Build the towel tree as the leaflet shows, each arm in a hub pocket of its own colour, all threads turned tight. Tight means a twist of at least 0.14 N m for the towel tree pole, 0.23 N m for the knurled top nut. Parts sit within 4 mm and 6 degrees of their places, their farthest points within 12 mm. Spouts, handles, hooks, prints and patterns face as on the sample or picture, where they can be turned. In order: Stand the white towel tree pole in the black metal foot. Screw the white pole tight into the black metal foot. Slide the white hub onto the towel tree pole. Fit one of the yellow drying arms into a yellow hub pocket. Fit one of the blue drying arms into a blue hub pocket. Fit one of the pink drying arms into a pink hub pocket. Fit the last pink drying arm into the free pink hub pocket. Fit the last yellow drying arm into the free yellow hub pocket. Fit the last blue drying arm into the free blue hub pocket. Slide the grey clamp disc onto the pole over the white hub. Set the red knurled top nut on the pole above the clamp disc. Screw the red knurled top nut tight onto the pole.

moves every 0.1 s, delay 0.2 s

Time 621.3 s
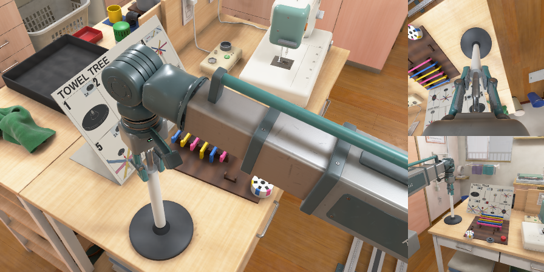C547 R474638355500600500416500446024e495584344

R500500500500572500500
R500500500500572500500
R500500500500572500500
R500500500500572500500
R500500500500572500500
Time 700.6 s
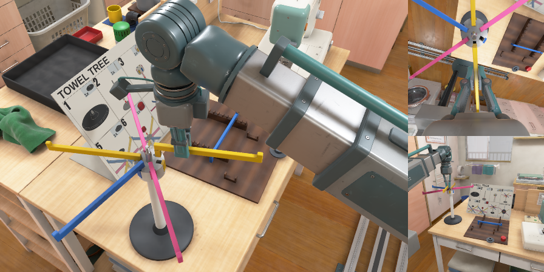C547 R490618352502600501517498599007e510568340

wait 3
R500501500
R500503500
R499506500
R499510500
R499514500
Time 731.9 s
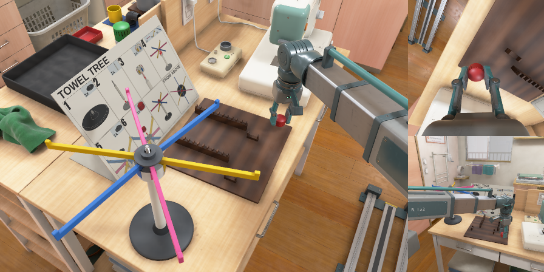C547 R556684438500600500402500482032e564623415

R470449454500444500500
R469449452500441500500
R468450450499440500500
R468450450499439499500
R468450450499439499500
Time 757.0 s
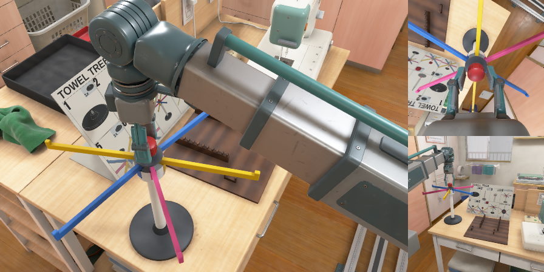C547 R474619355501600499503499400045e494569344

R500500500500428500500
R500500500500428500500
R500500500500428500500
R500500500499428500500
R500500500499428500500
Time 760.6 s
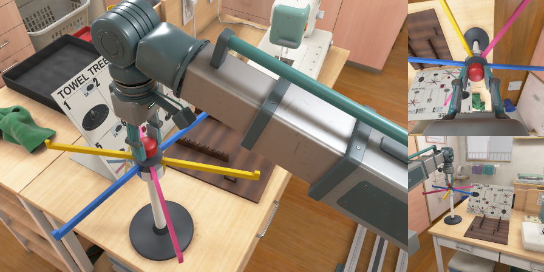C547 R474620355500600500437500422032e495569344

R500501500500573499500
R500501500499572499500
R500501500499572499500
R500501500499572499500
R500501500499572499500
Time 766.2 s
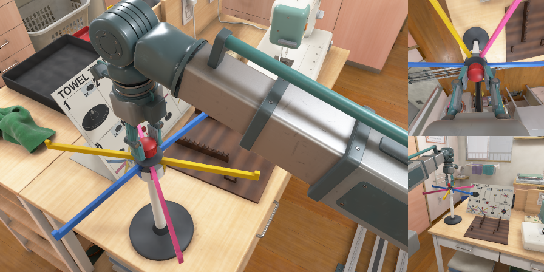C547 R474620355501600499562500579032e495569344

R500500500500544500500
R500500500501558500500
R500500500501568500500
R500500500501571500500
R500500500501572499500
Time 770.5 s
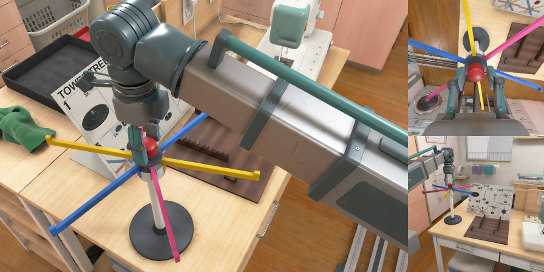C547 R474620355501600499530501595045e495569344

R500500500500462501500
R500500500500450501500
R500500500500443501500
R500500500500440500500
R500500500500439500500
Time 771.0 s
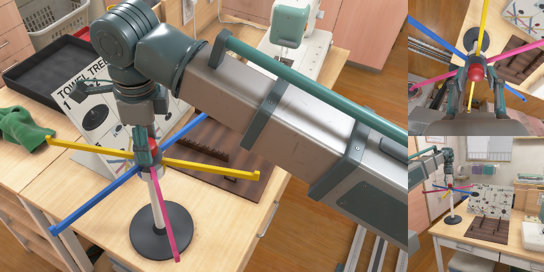C547 R474620355500600499494501600045e495569344

R500500500500438500500
R500500500499438500500
R500500500499440500500
R500500500499449500500
R500500500500460500460
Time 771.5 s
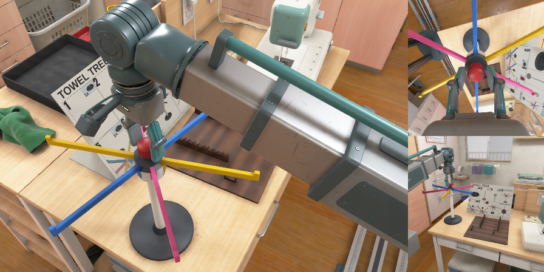C547 R474620355501600500419501558045e495569344

R500500500500476500460
R500500500500488500460
hold
R500500500500499500463
hold
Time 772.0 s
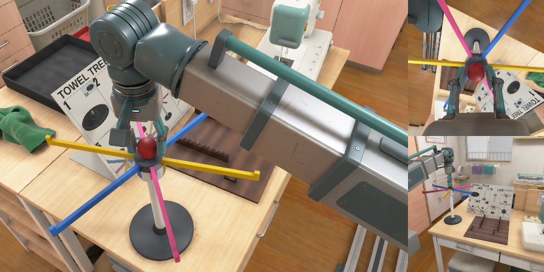C547 R474620355501600500400501508037e495569344

hold
hold
hold
R500500500500509500500
R500501500500518500500
R500501500500532500500
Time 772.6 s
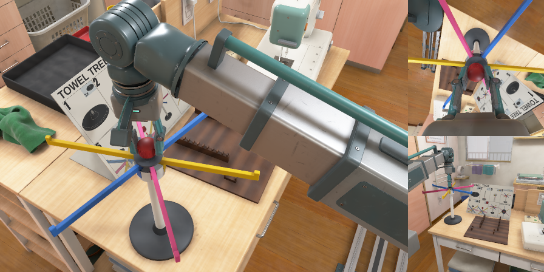C547 R474620355501600500400501507032e495569344

R500502500500543500500
R500503500500550500500
R500503500500552500500
R500504501501546500500
R500504501501537499500
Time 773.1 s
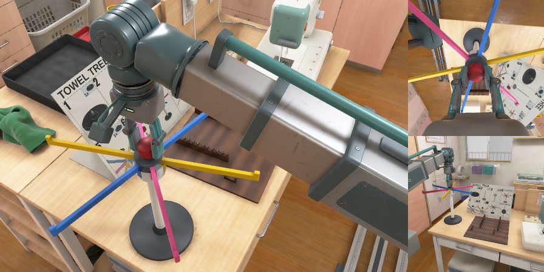C547 R474620355501600499412501547033e495569344

R500504501500525499500
hold
R500503500
hold
R500503500500503500500
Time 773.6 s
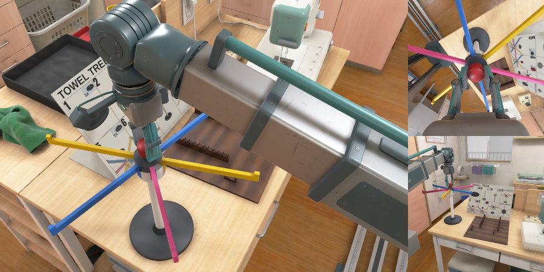C547 R474620355501600499441501581033e495570344

hold
R499502500500503500512
R499501500
hold
R500500500
hold
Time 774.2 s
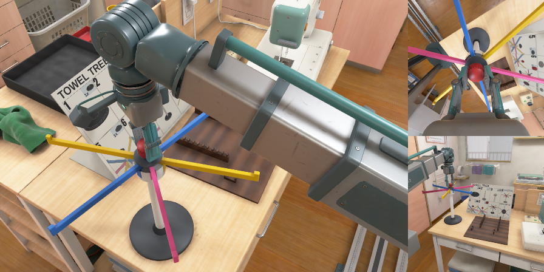C547 R474620355500600499443501582035e495570344

hold
R500500500
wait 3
R500496500500500500515
R500490500
R503481501501500501500
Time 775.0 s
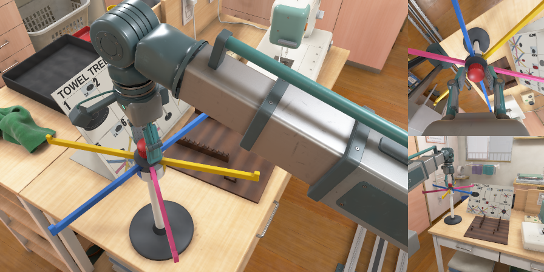C547 R474620355501600499444501583045e495570344

R507474503502500503500
R517471506503500506500
R528473509505500510500
R540479513508500514500
R548486516510500517500
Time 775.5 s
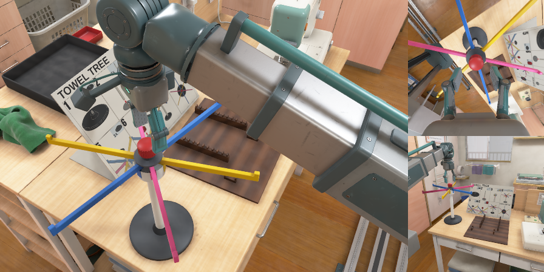C547 R477611357496600502444496583060e498563344

R549491516510500518500
R545493515509500516500
R534495512507500512500
R523497508505500508500
R512499504
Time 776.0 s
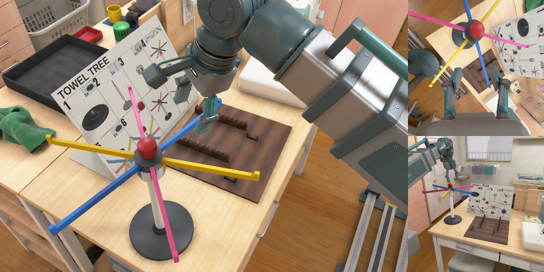C547 R496606363473595514448473581060e527561342

R504500502501500502500
hold
R500500500
hold
hold
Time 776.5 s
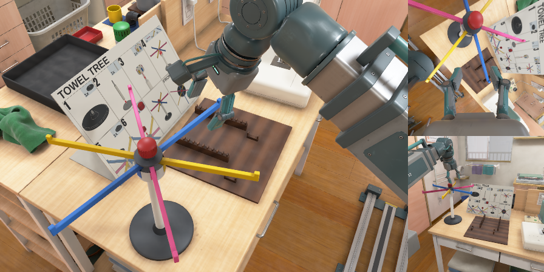C547 R500605364467593517449468580060e537562341

hold
hold
hold
hold
hold
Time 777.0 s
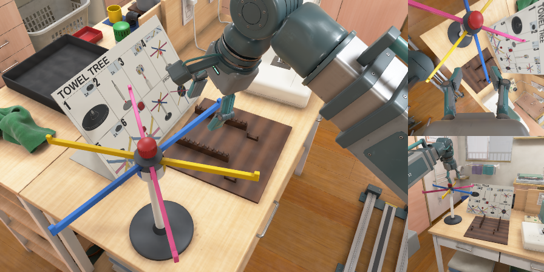C547 R500605364468593517449468580060e537562341

hold
hold
hold
hold
hold
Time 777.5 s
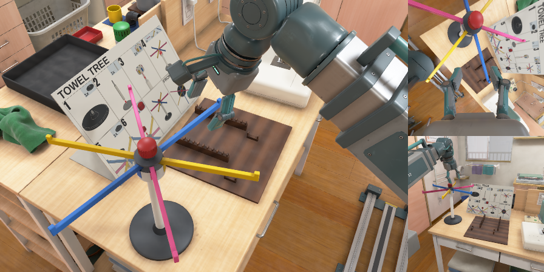C547 R500605364468593517449468580060e537562341

done
